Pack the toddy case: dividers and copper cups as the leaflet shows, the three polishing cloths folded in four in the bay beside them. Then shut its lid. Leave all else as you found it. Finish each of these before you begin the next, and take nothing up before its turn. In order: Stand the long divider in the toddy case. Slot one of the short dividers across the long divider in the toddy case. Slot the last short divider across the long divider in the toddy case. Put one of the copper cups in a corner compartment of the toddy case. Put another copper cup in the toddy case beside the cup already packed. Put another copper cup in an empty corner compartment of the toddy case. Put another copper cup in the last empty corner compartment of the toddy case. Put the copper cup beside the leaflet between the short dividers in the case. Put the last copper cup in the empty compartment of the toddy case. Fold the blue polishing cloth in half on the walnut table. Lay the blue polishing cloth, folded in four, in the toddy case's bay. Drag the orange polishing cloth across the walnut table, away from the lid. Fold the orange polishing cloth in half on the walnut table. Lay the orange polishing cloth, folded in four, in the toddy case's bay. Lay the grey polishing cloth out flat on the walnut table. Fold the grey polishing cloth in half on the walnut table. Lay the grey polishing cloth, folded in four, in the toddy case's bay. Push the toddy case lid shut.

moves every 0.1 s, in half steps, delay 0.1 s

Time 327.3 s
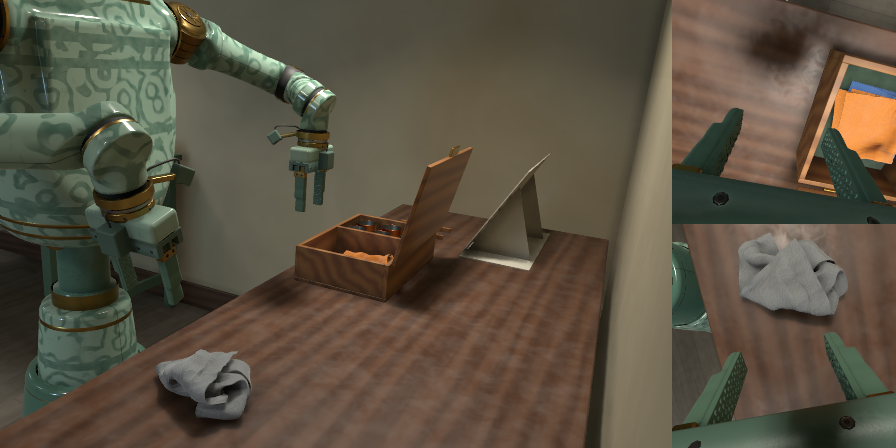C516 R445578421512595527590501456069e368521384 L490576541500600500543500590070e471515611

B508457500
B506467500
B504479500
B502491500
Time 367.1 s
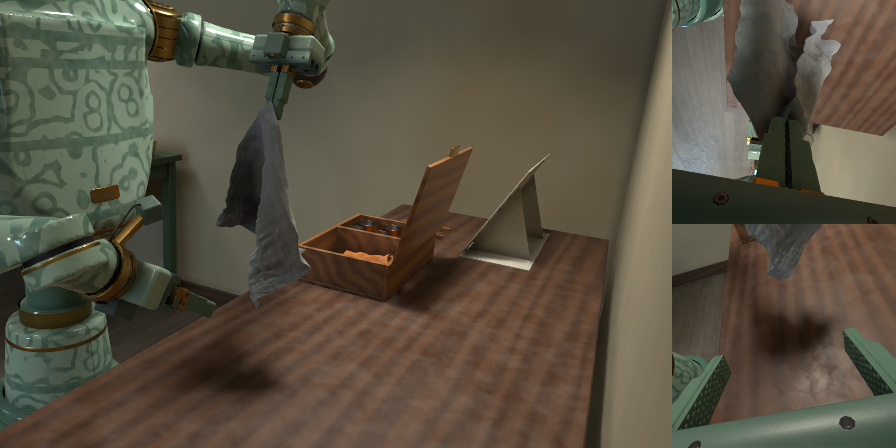C516 R453580428533555577591504458100e364537379 L477523482485592464590498456002e485502568

hold
hold
hold
hold
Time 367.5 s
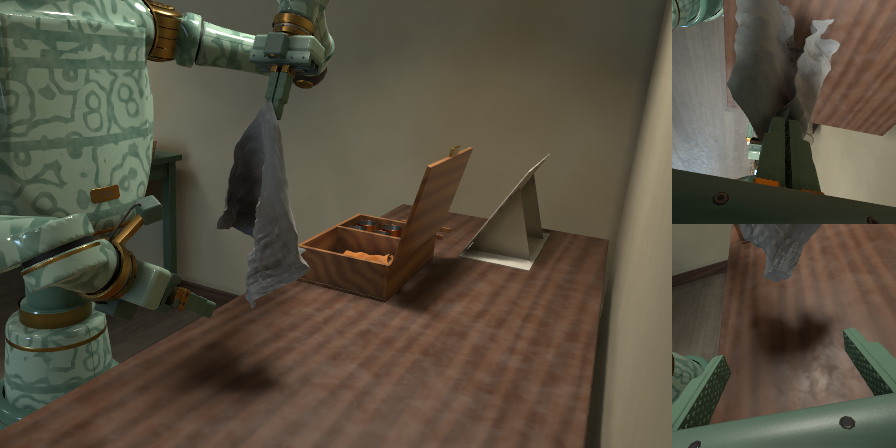C516 R453580428533555577591504458100e364537379 L477523482485592464590498456002e485502568

hold
hold
hold
hold
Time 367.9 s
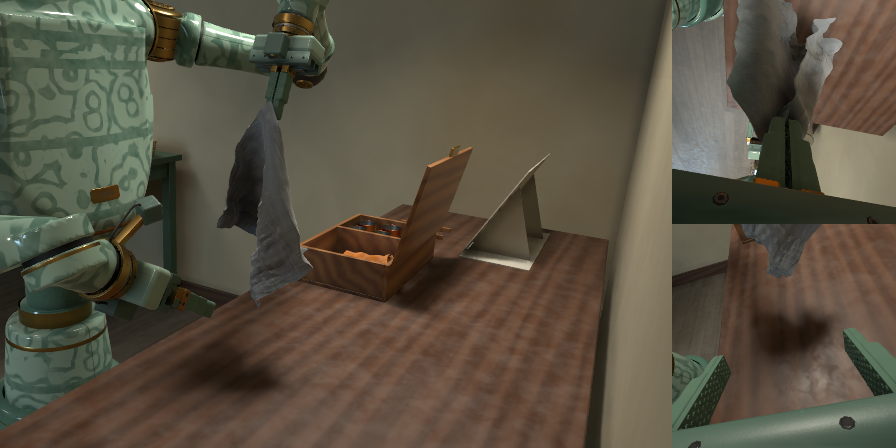C516 R453580428533555577591504458100e364537379 L477523482485592464590498456002e485502568

hold
hold
hold
hold
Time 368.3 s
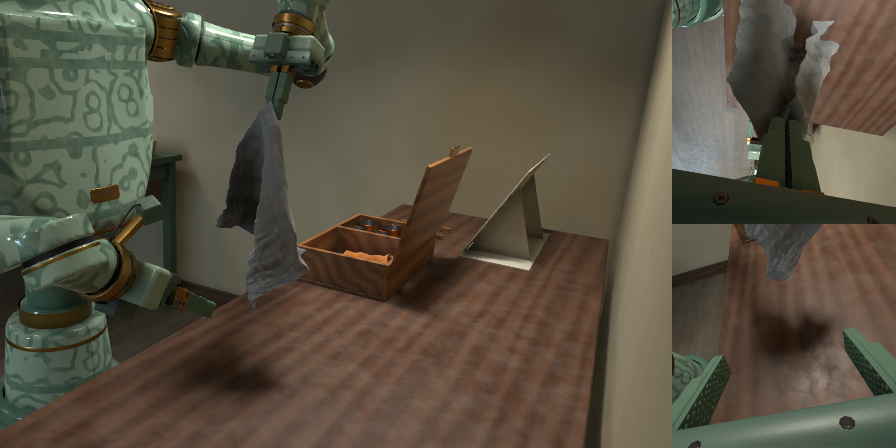C516 R453580428533555577591504458100e364537379 L477523482485592464590498456002e485502568

hold
hold
hold
hold
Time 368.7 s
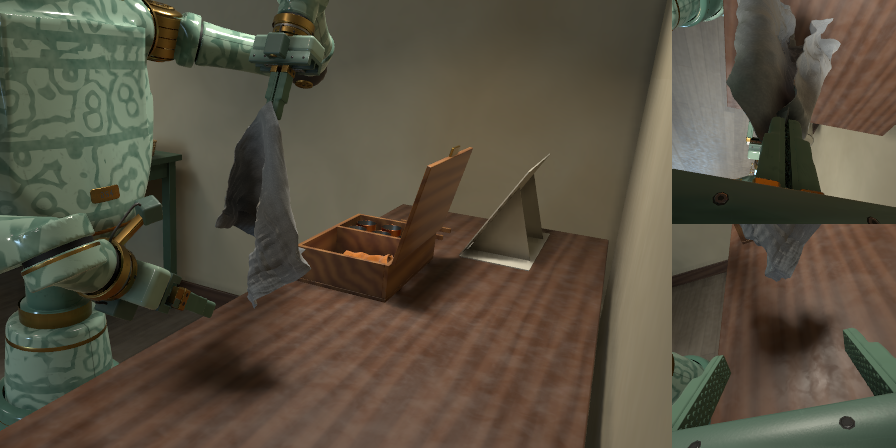C516 R453580428533555577591504458100e364537379 L477523482485592464590498456002e485502568

hold
hold
hold
R491496511503500500491
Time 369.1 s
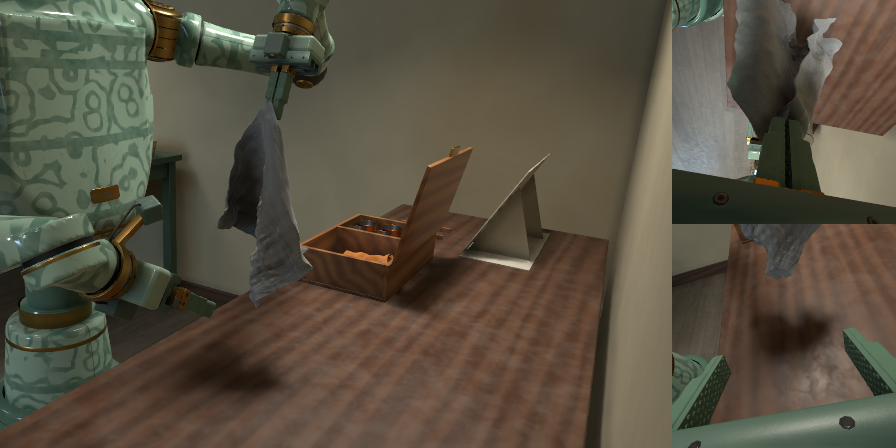C516 R453580428533555577591504458100e364537379 L477523482485592464590498456002e485502568

R482492524506500500474
R472488536507500498500
R465486547508500496483
R462484551510500495500
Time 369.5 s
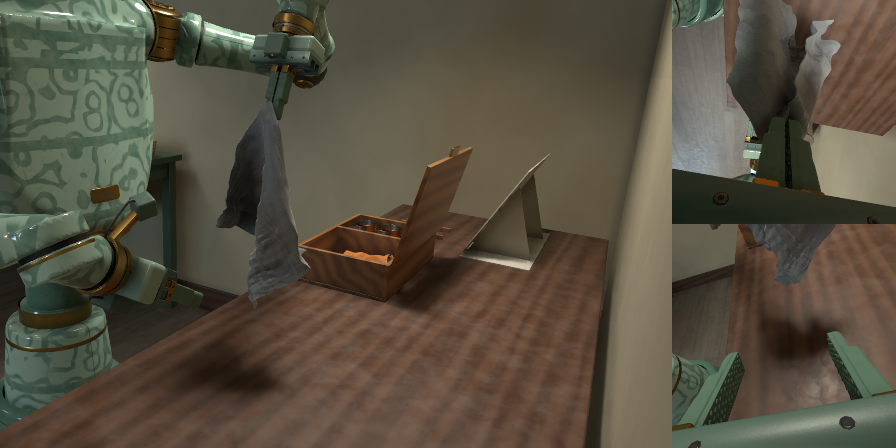C516 R449578433534551579591505458060e359538379 L477523482484592464590498456002e485502568

R462486551510500495493
R469488539507500498500
R479492527506500500500
R490496512
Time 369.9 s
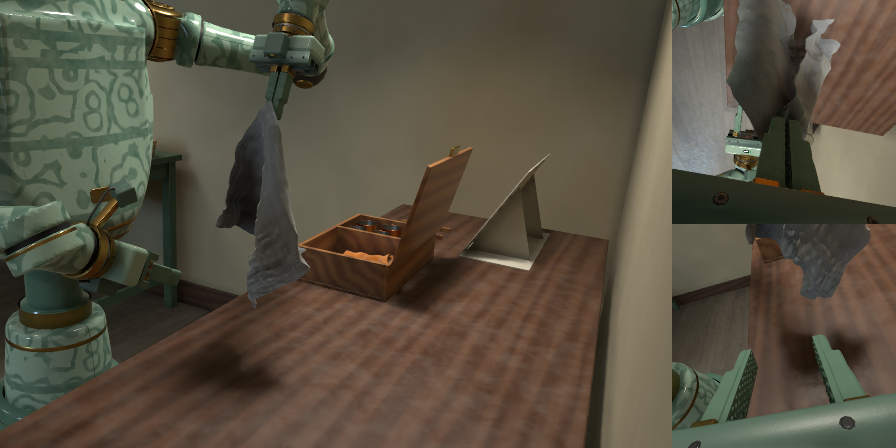C516 R443576442536546581590505458050e353539380 L477523482485592464590498456002e485502568

R496498505
hold
hold
L500500500500496500500
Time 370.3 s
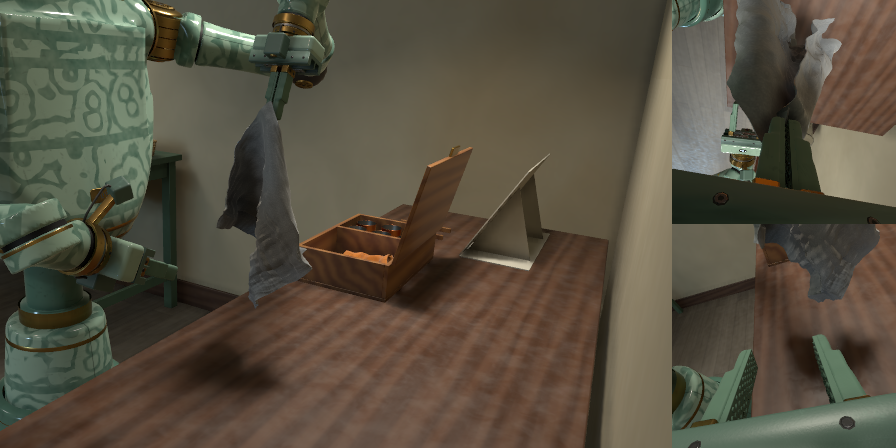C516 R442575443536545582590505458050e353539380 L477523482485592464590498456002e485502568

R502500501500502500500 L501500498500490500500
R506500502500506500500 L503498497500482500500
R506498502498508499500 L503498497500478500500
R506498502498508499500 L504500498500474500500
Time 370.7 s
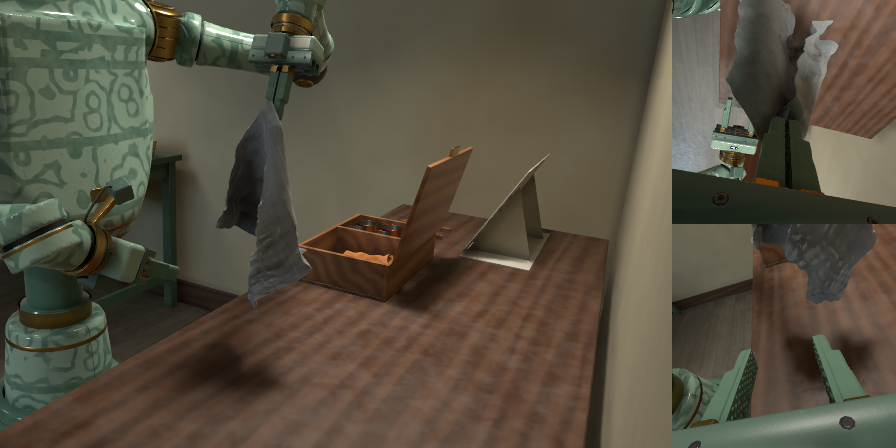C516 R443575444539545580589505455050e353539380 L478523482489592463594498466002e485501568

R506498502498508499500 L504500498500470500500
R509500502500510500500 L505498497499470502500
R509500502501510498500 L505498497499470502500
R507498504501508498500 L505500497500468500500
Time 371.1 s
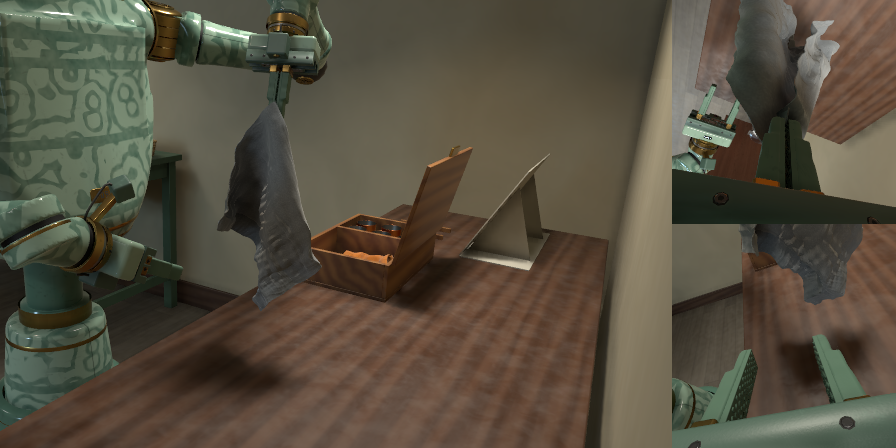C516 R444575444544545578586504449050e352540380 L479523481497592461599498487002e485500569

R507498504498508499500 L504500498500468500500
R507498501498510499500 L504498498500470500500e501494496
R507500501498510499500 L504498498502470501500
R509500502500508500500 L505500497500468500500
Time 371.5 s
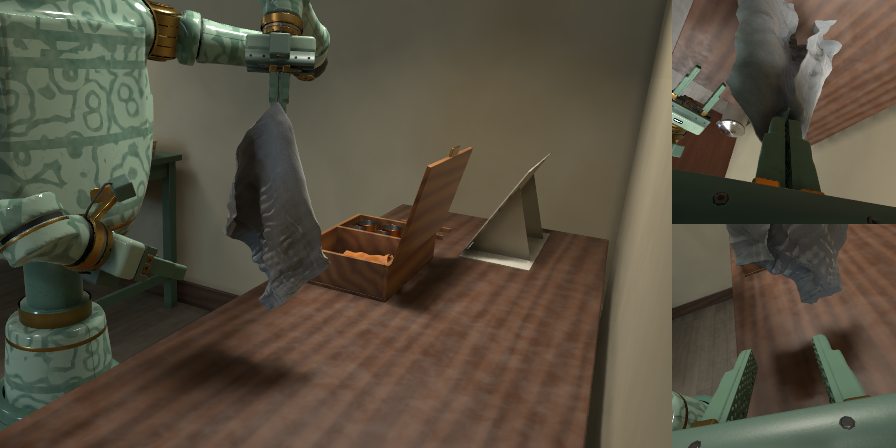C516 R446575444549545574582503443050e351540381 L480523480506592461600498510002e485498569

R507498504500508500500 L505500497500468500500
R509498502500510500500 L504500498500470500500
R507500501498510499500 L504498498500470500500
R506500502498508499500 L504500498500470500500
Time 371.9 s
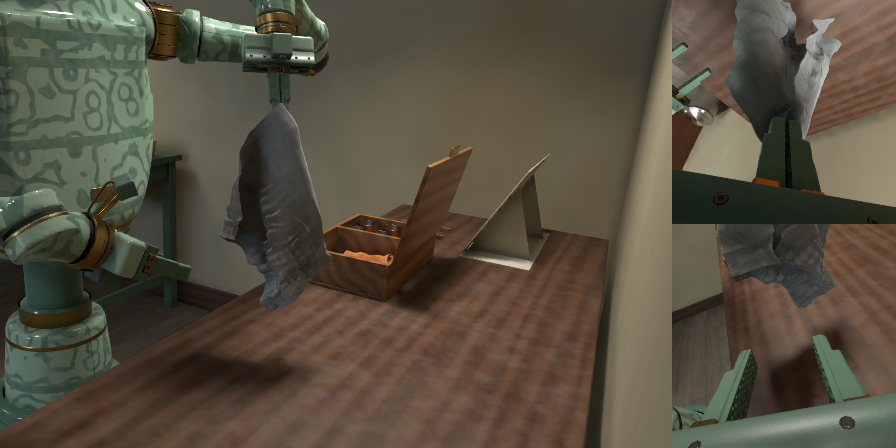C516 R448575445554545571579503438050e351540381 L481524480514592464595498532002e486495568

R506498502498508499500 L506498500500468500500
R509498502500510500500 L506498500500468500500
R509500502500510500500 L503500500500470500500
R506500502500508500500 L503500500500470500500
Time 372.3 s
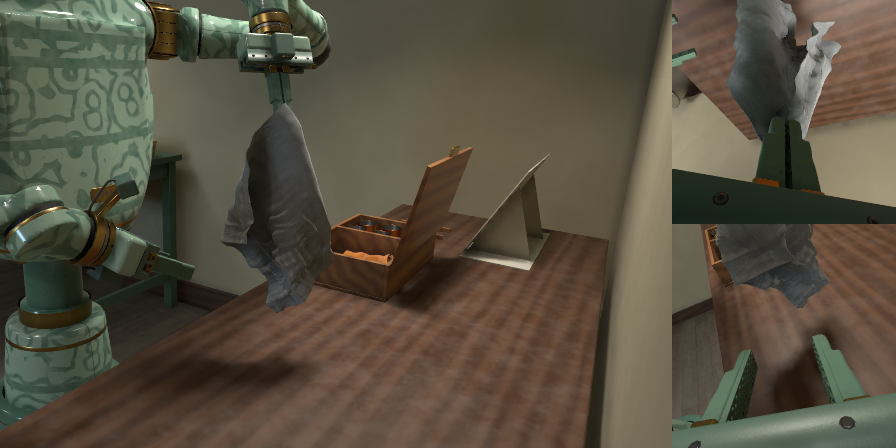C516 R450575445559546567574502433050e350541382 L482523480522592468585498552002e487491565

R507498501498508499500 L504500498500470500500
R507498501498510499500 L506498500500468503500
R509498502498510499500 L504498501500468503500
R509500502500510500500 L503498500500470500500
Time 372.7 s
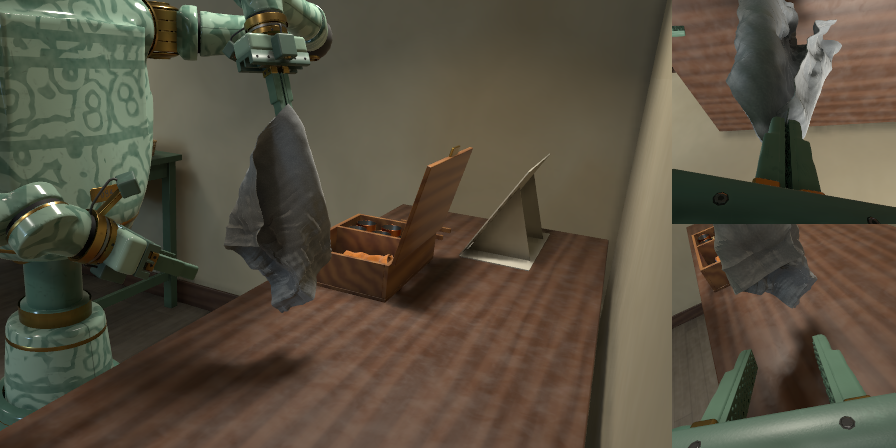C516 R451575445563546563570501429050e350542383 L484523479528592473572498570002e487487563

R506500502500508500500 L503500500500470500500e503486481
R506500502498508499500 L503500500500468500500
R507498501498510499500 L503500500500468500500
R509498502500510497500 L503498500500470500500
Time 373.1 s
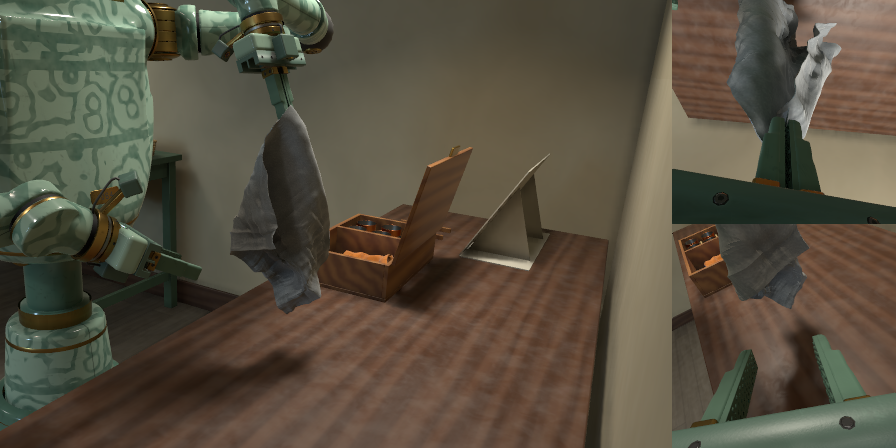C516 R453575446567546558565501424050e350545385 L484523479534592480554498584002e487483559

R506500502500508500500 L504500501500470500500
R506498502500508500500 L503498500500472500500
R506498500500506500500 L503498500500478500500
R504500501498504499500 L500500500502484501500
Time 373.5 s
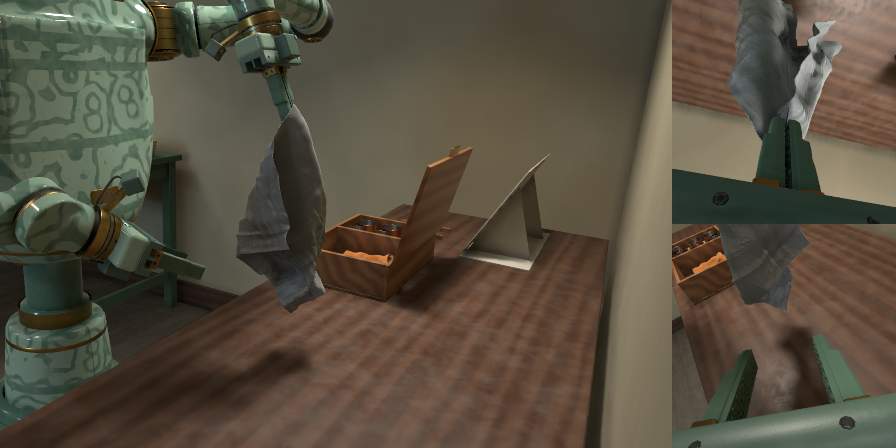C516 R454575446571545554561501421050e349547387 L485523479537592487537498593002e487478555

R503500503498504499500 L502500501500488500500
L499500502500494500500
L499498502
hold
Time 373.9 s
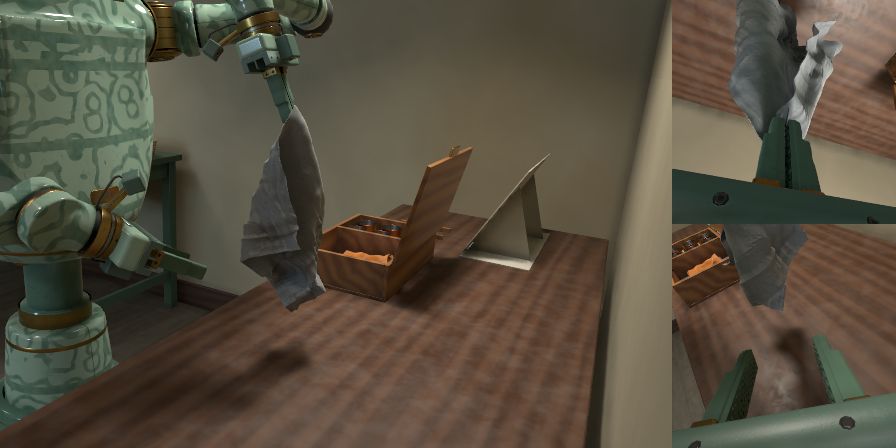C516 R455575446572545553559500420050e349549388 L485524479538592489532498595002e487477554

hold
hold
hold
hold
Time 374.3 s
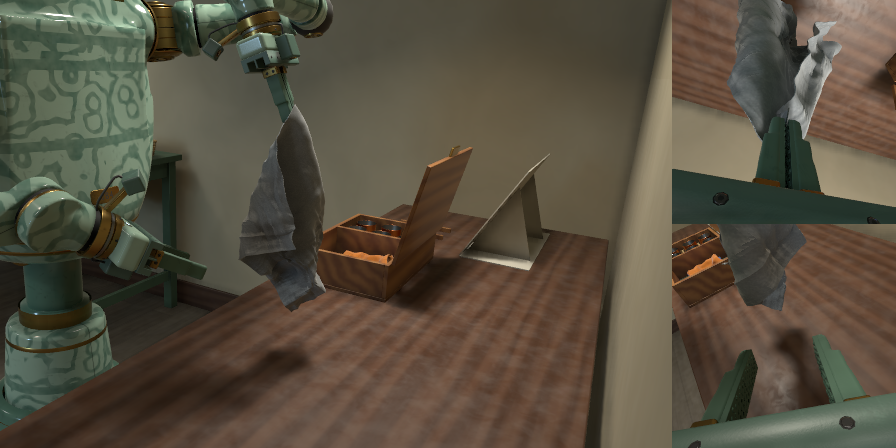C516 R455575446572545553559500420050e349549389 L485523479538592489532498595002e487477554

hold
hold
hold
hold
hold
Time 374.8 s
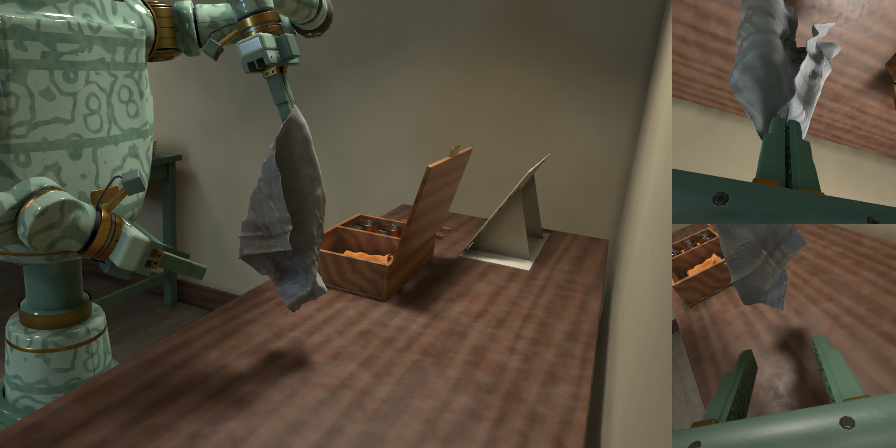C516 R455575446572545553559500420050e349549388 L485523479537592489532498595002e487477554

hold
hold
hold
hold
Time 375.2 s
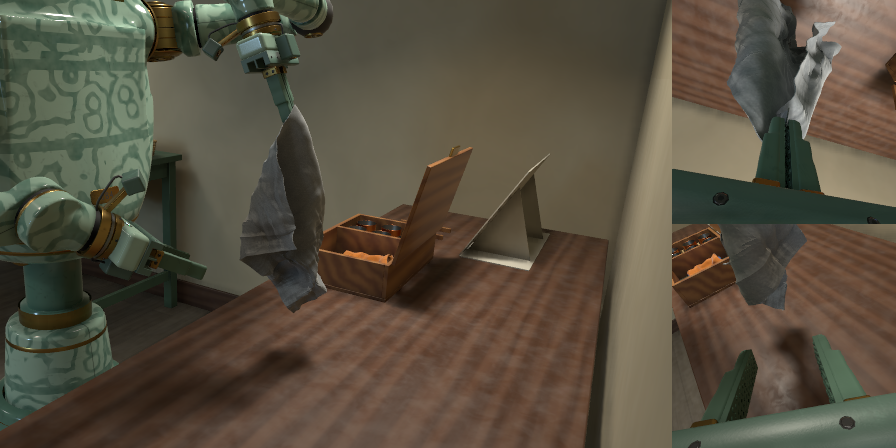C516 R455575446572545553559500420050e349549388 L485523479537592489532498595002e487477554

hold
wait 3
R501498498502496501500
R502496494502490501505
R505496491502484501500e526466470
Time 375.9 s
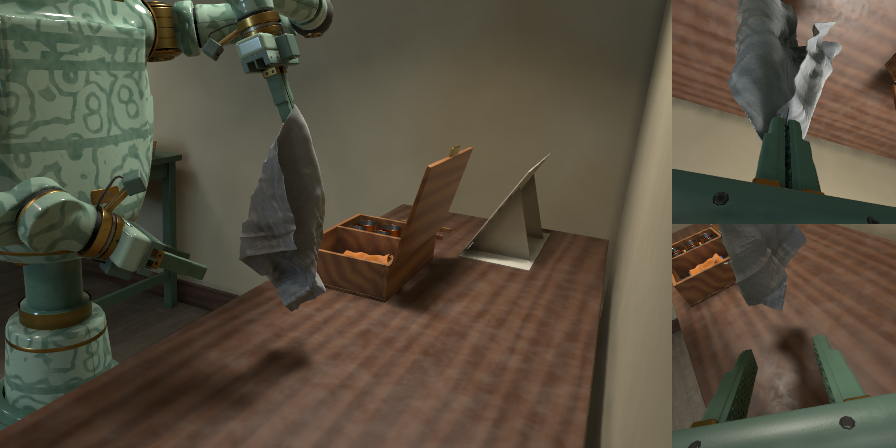C516 R455574446570545555562500422054e350547386 L485523479538592489532498595002e487477554

R508496488502482501504
R509494487502478501500
R509492487502474501504
R510490485500472503500
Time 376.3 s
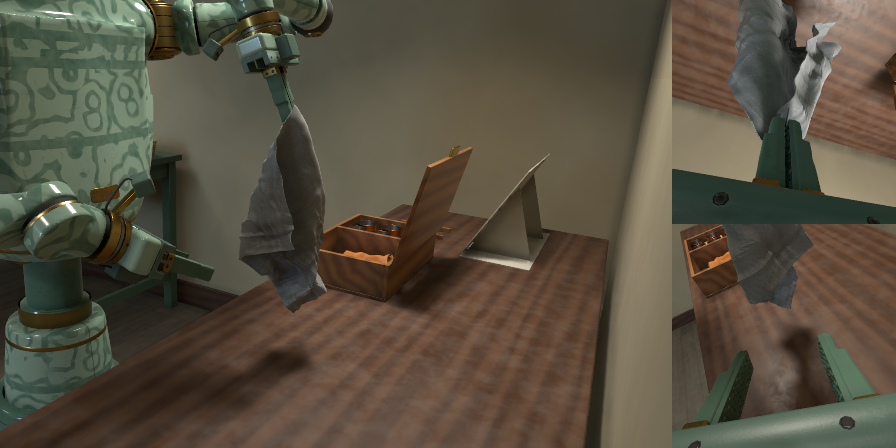C516 R457574443560545566573502432062e356541381 L485523479538592489532498595002e487476554

R512490486502474501504
R512490486502474501500
R509490487503474503500
R509492487502476501500
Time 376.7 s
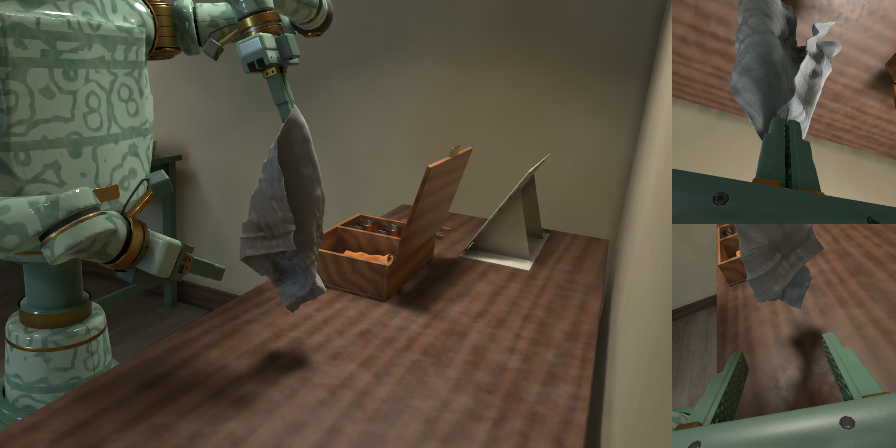C516 R459572440545545577585504447066e364539381 L485523479538592489532498595002e487476554

R506492490502480501504
R505494491502486501500
R502496494502490501500
hold
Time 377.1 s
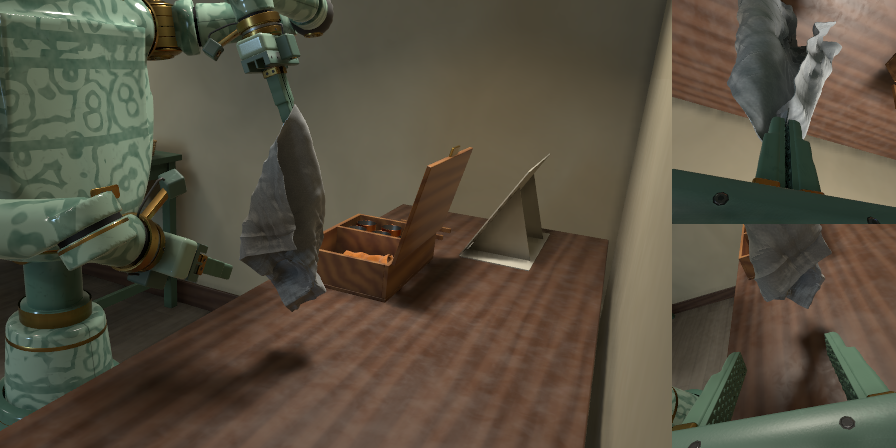C516 R460571438537545582590505457070e369539381 L485523479538592489532498595002e487476554

hold
hold
R500500503 L500500500500504500500
R499500504 L501500498500510500500
R499498507 L503498497500516500500
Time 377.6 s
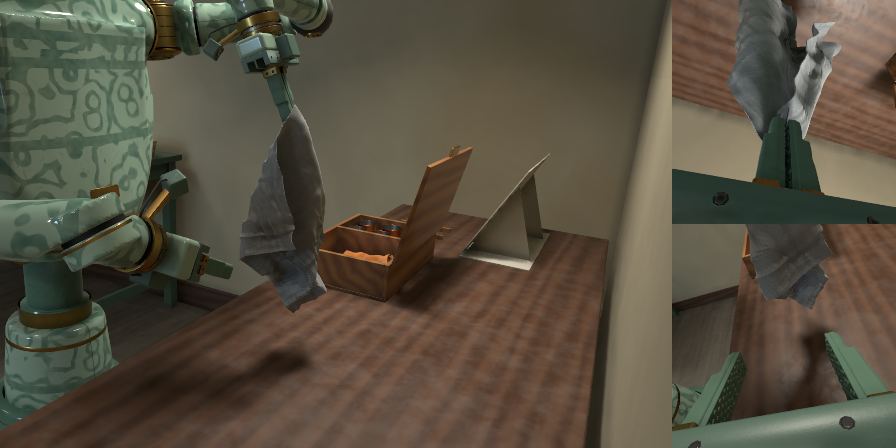C516 R460571438535545582591505458070e370539381 L485524479537592489534498594002e487477555

R499498507498500499497 L503498497500522500500e504528511
R499498510 L503498497498526499500
R498500512 L504500495498528499500
R500500513 L504500495500530500500
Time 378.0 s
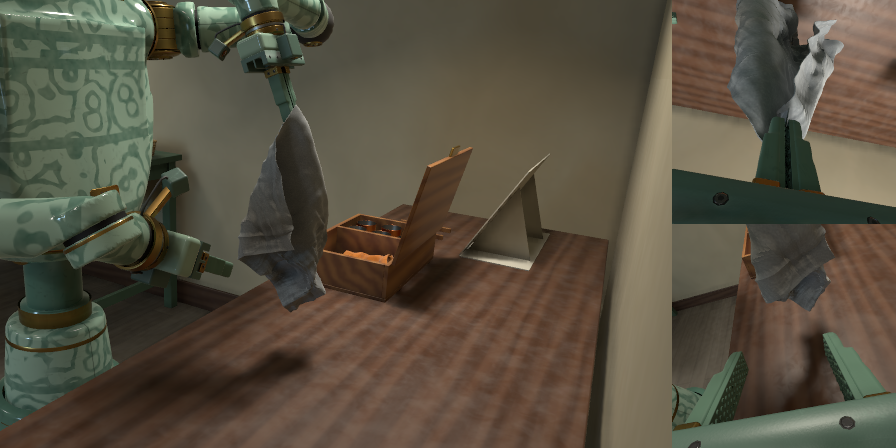C516 R461571440536545582591504458067e370539381 L486523478535592482549498587002e488483557

R499500510499500502497 L502500494500530500500
R499498510 L502498494498530499500
R498498512 L504498495498530499500
R500498513 L504498495500530500500
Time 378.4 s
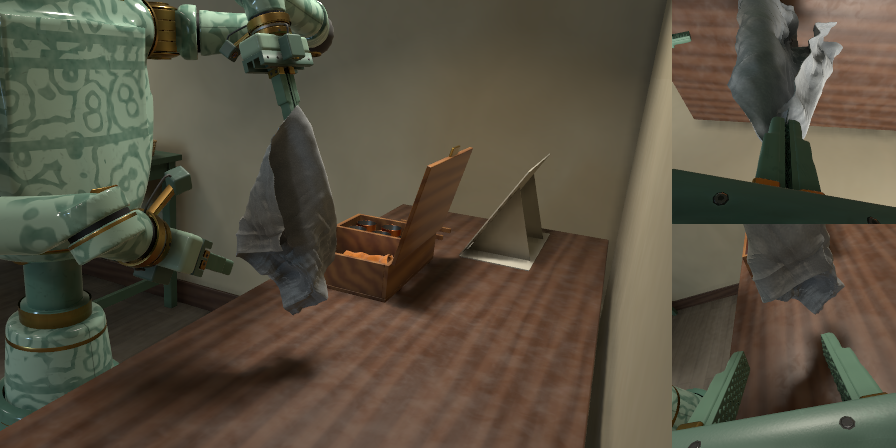C516 R461571442535546582591504458064e370539382 L487523477530592475567498574002e488488560

R500498513 L504500495500530500500
R499498510 L501500496500532500500
R499498510500500500497 L501498496500532497500
R498498512 L503498497498530499500
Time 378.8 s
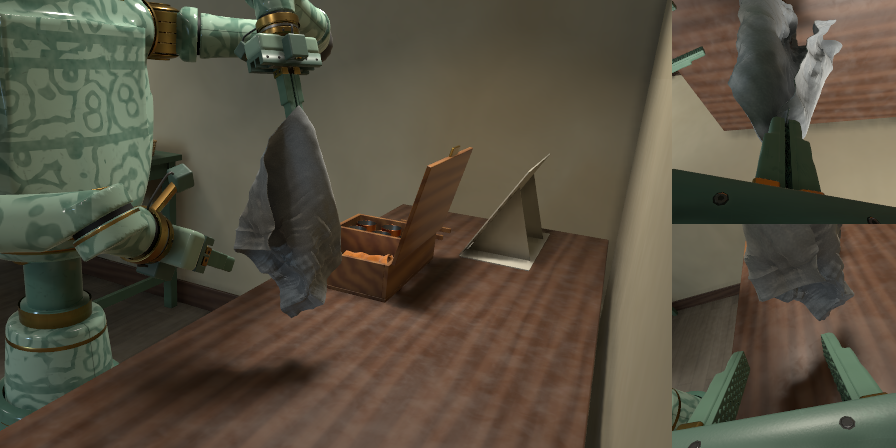C516 R461571444535546582591504458064e371540382 L488524476524592469582498557002e487492562

R498498512 L503500497500530500500
R499500510 L503500497500530500500
R499500510500500500497 L502498494498530499500
R498500512 L502498494498530499500
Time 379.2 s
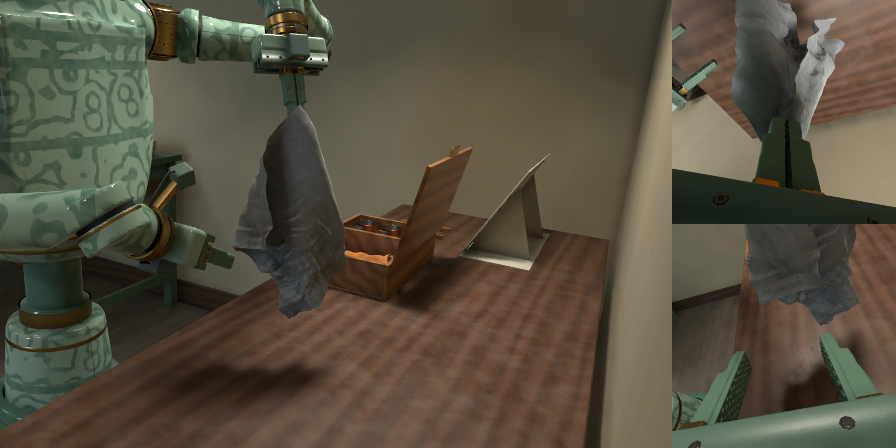C516 R461571447535546582591504458058e371540382 L488524475517592465592498539002e487495563

R498498512 L501498496500530500500
R498498512 L501500498501530498500
R499498510 L503498497501530498500e500518494
R499500510 L503500497500530500500
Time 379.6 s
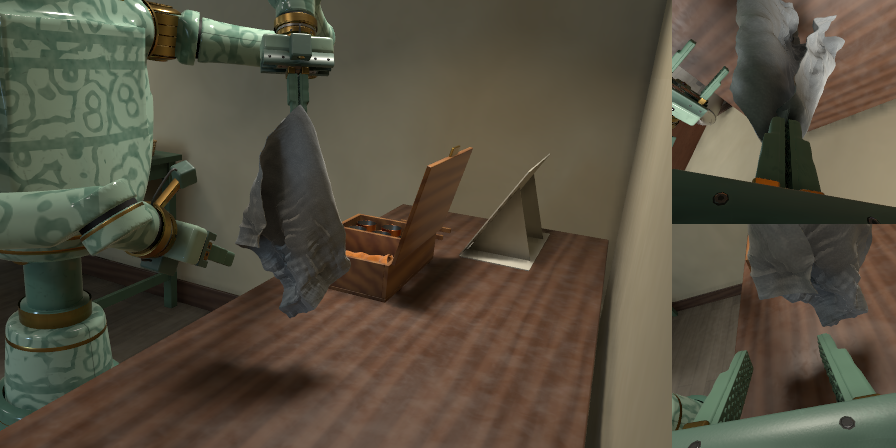C516 R460570449535546582591504458058e372541383 L489523474509592462598498518002e487498563

R500498513500500500496 L503498497500530500500
R500498513 L501500498498530499500
R498498512 L500498497498532499500
R499498510 L500498497500530500500
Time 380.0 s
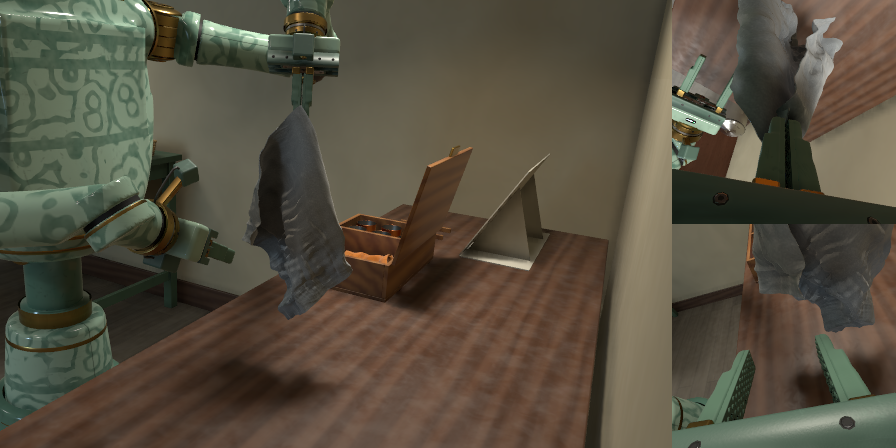C516 R461570451535546582591504458054e372541383 L489524474500592461600498496002e487501562

R499498510 L503500497500530500500
R499500510 L503500497500530500500
R498500512500502500497 L501500498500530500500
R498498512 L501498498500530497500
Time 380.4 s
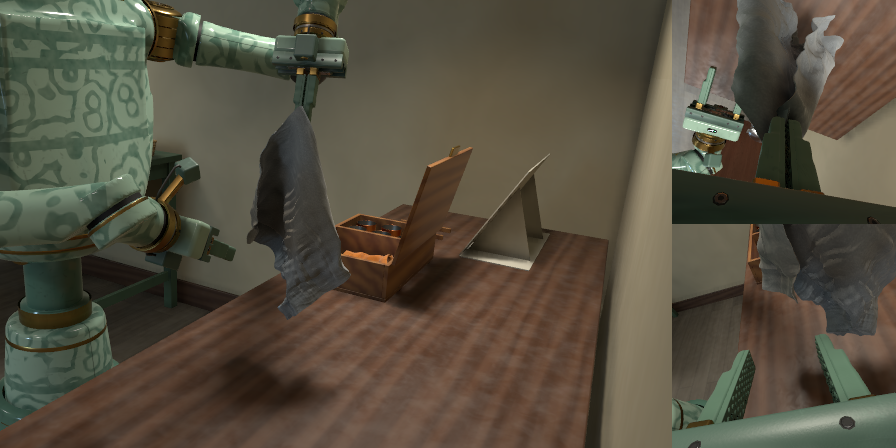C516 R461570453536546581591504458054e372542384 L490524473491592462597499474002e487502559

R498498512 L501498498500530497500
R499500510 L501498498500526500500
R501500508 L501500498500522500500
L500500500500516500500
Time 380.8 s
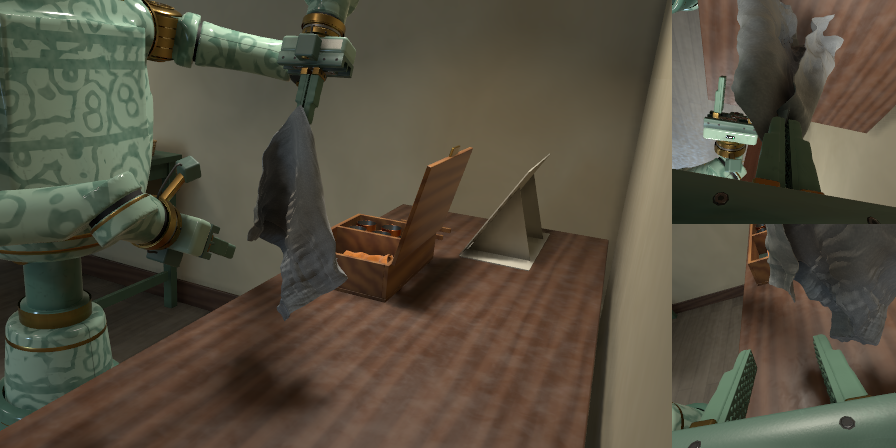C516 R461570455536546581590504457051e373542385 L490523473484592464589498455002e487502557

R499498504 L500500500500512500500
L499498502
hold
hold
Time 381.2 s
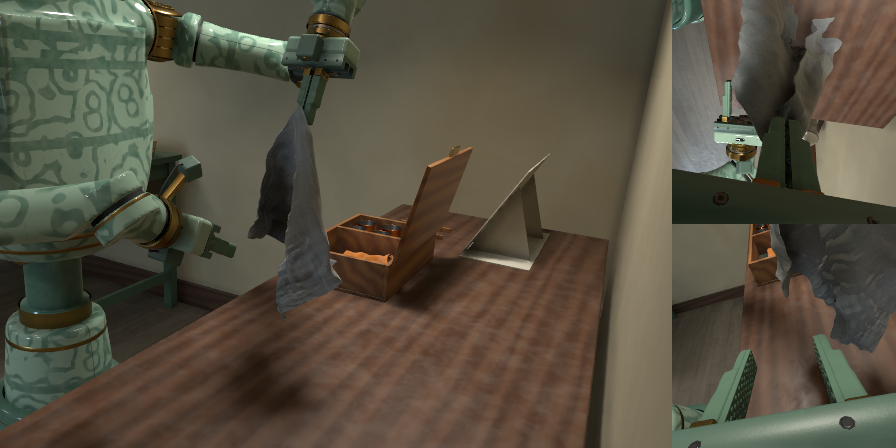C516 R461570456536546581590504457051e373542385 L490524473481592466586498449002e487502556

hold
hold
hold
hold
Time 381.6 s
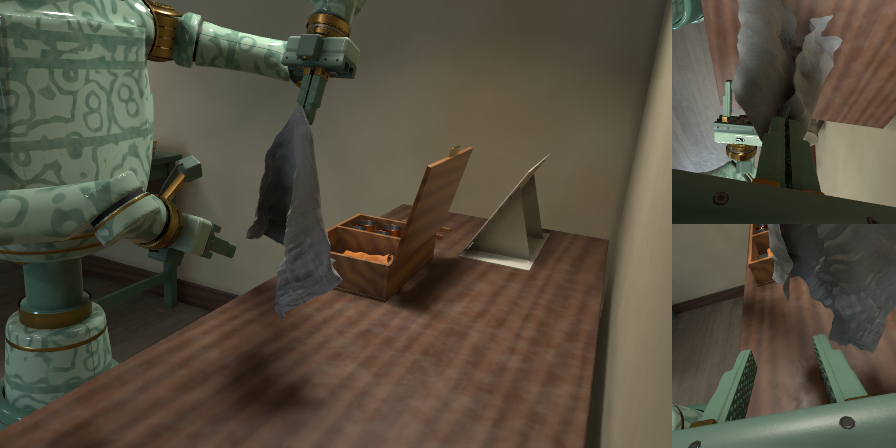C516 R461570456536546581590504457051e373542385 L490524473482592466586498449002e487502556

hold
hold
hold
hold
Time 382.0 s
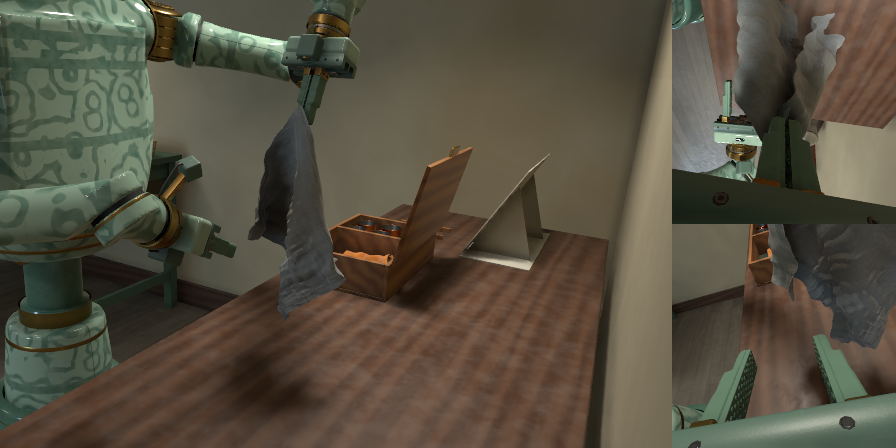C516 R461570456536546581590504457051e373542385 L490524473482592466586498449002e487502556

hold
hold
hold
hold
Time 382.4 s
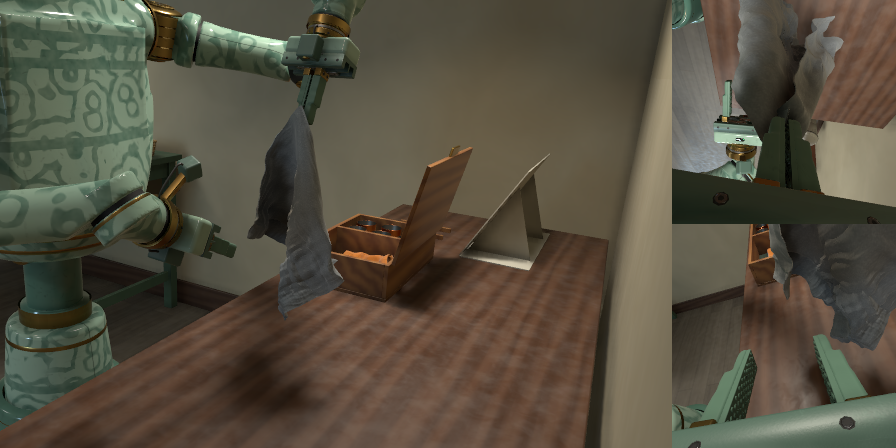C516 R461570456536546581590504457051e373542385 L490524473482592466586498449002e487502556

hold
hold
hold
hold
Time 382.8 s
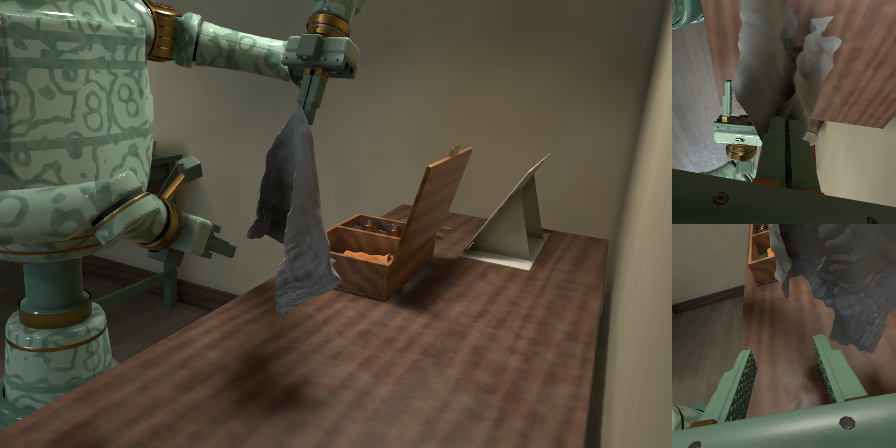C516 R461570456536546581590504457051e373542385 L490524473482592466586498449002e487502556

hold
hold
hold
hold
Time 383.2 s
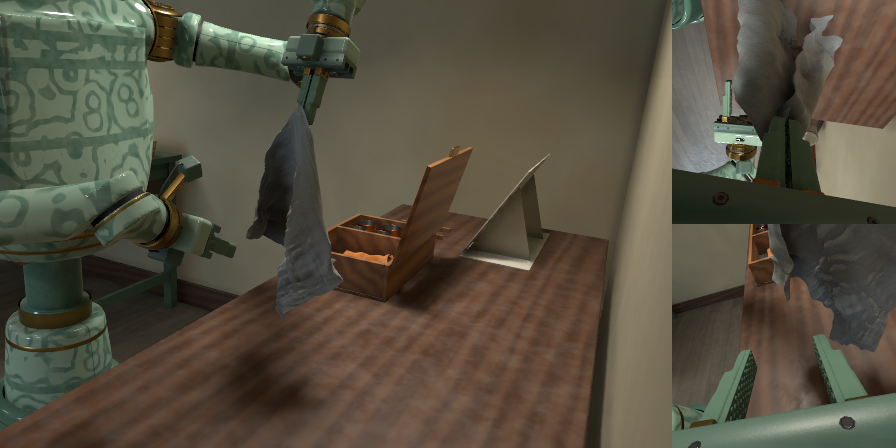C516 R461570456536546581590504457051e373542385 L490524473482592466586498449002e487502556

hold
hold
hold
R503500505500500500497
R508500512
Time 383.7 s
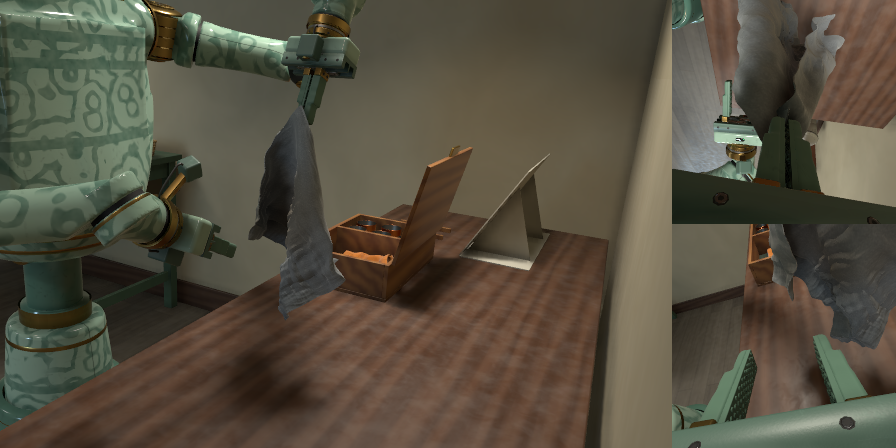C516 R461570456536546581590504457051e373542385 L490524473482592466586498449002e487502556

R514500520500498500496
R518500526500498500495
R519500527
R519500527e527498512
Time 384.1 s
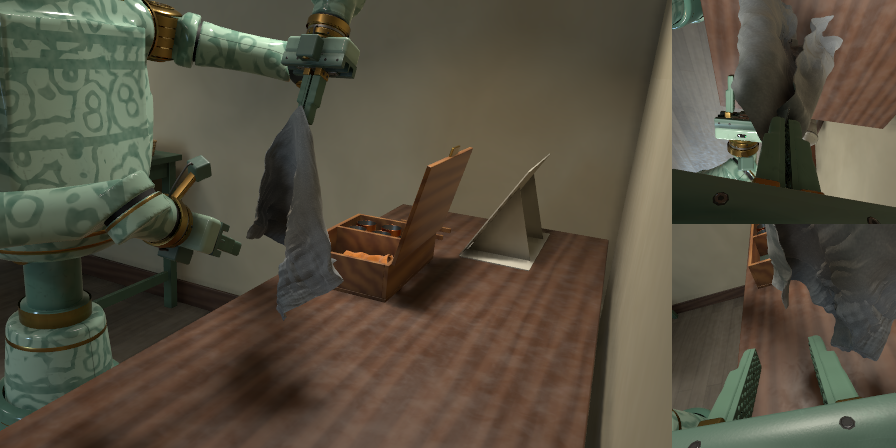C516 R464570460535546582591505458043e378543388 L490524473482592466586498449002e487502556

R519500527
R520500525500500500497
R514500520
R510498513
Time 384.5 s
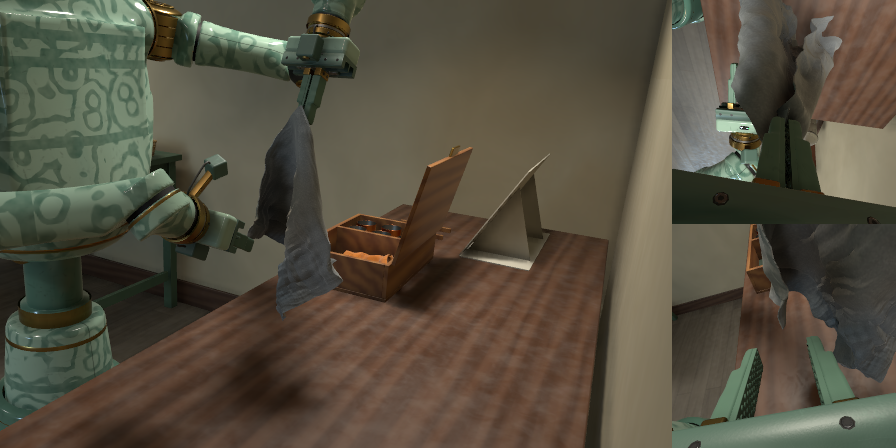C516 R468570466535545582591505459040e383544390 L490524473482592466586498449002e487502556

hold
R500500503
hold
hold
R502498504
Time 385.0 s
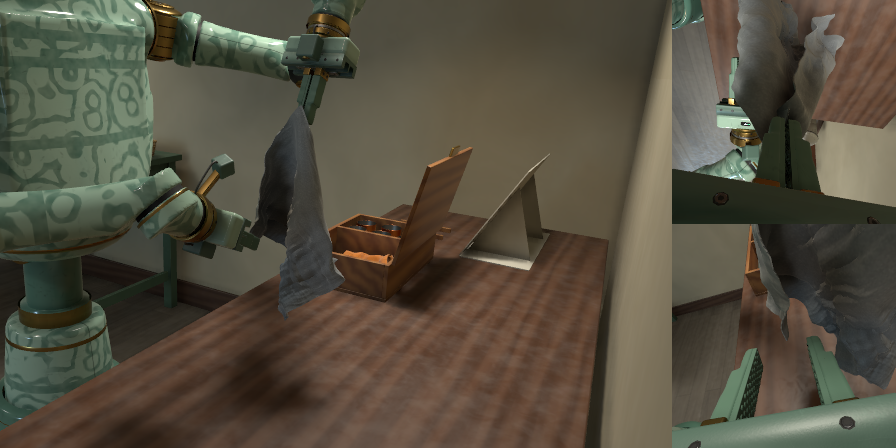C516 R469570467535545582591505458040e384544391 L490524473482592466586498449002e487502556

R505500510
R507500516
R509502523
R511502525
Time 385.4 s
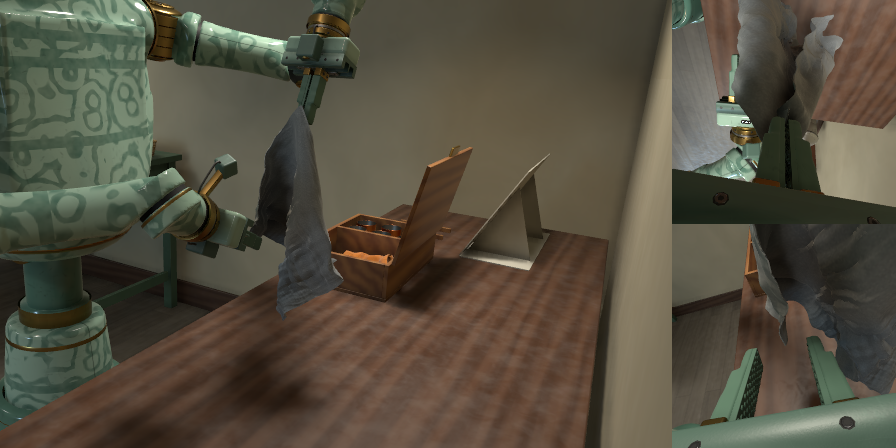C516 R470570470535545582591505458040e386544393 L490524473482592466586498449002e487502556

R511502525
R509500518
R504500511498502499500
R500500506
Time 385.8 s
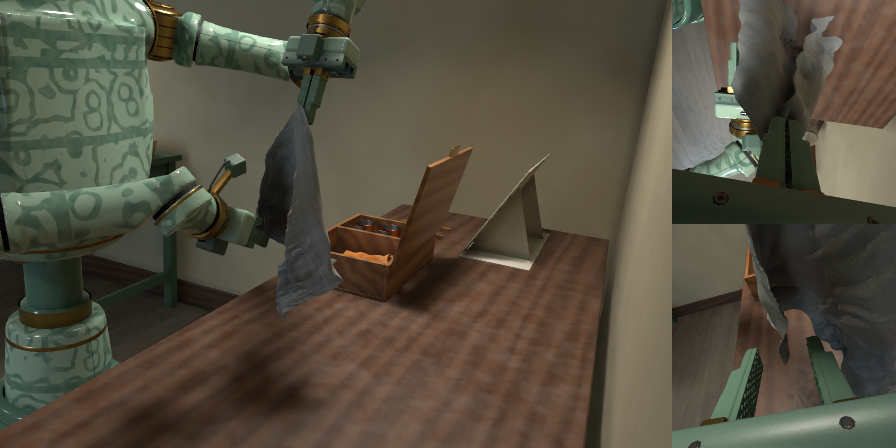C516 R472571474535546582591505458040e388545395 L490524473482592466586498449002e487502556

R500500503
hold
hold
hold
hold
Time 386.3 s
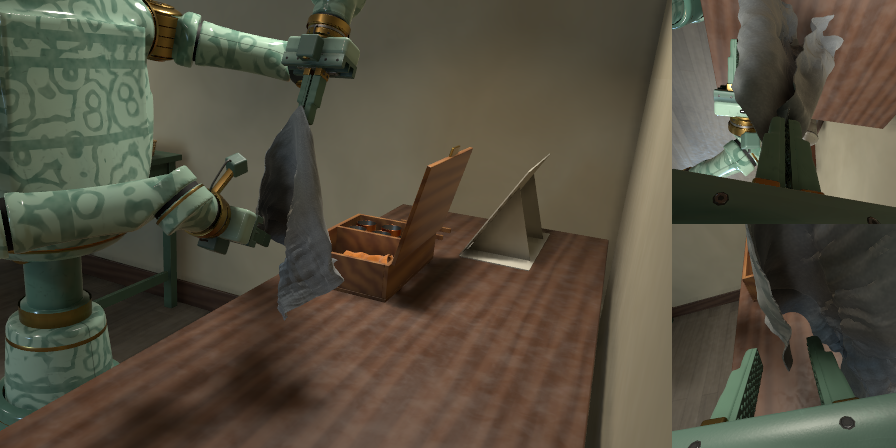C516 R473571474536546581591504458040e389545395 L490524473482592466586498449002e487502556

hold
hold
R498500499500500500460
hold
R499498502
